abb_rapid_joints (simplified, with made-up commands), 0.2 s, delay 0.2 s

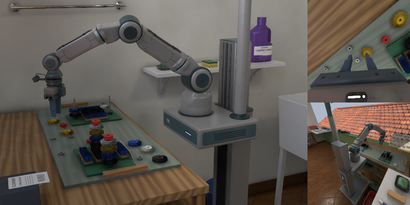R joints 2 48 -20 73 16 61 11, 669 -157 1003, 1 -3 -100, -57 -82 1, 40. Torso joints 575. Base. Camera 896 1451 1465, -38 -89 -26, -92 40 -2
MoveAbsJ [2.4,47.6,-20.3,72.8,15.6,61.1,10.7], v10, fine, tool0;
g_MoveTo 39.7;
Set_torso [575.4];
Set_base [0.0,0.0,0.0];

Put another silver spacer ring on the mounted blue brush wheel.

MoveAbsJ [0.7,54.0,-18.6,68.7,16.7,59.6,13.5], v150, fine, tool0;
